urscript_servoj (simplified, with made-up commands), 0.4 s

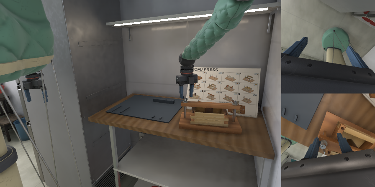R joints 48 81 -80 104 74 -60 -7, 574 -611 952, 0 0 -100, 55 -83 0, 50. L joints 24 61 -70 139 41 -86 74, 366 229 965, 0 0 -100, 0 -100 0, 110. Torso joints 945. Base. Camera -424 -631 1265, 92 27 -28, 26 -96 -5
right: servoj([0.8319, 1.4076, -1.3996, 1.8094, 1.2992, -1.0537, -0.1196])
right: rq_move(139)
left: servoj([0.4246, 1.0709, -1.2235, 2.4318, 0.7195, -1.5017, 1.2929])
left: rq_move(0)
set_torso([0.945])
set_base([0.000, 0.000, 0.0000])

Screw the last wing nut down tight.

right: servoj([0.8133, 1.4331, -1.3853, 1.7610, 1.3401, -1.0299, -0.2007])
left: servoj([0.4237, 1.0708, -1.2243, 2.4342, 0.7167, -1.5029, 1.2951])
set_base([0.000, 0.000, 0.0001])
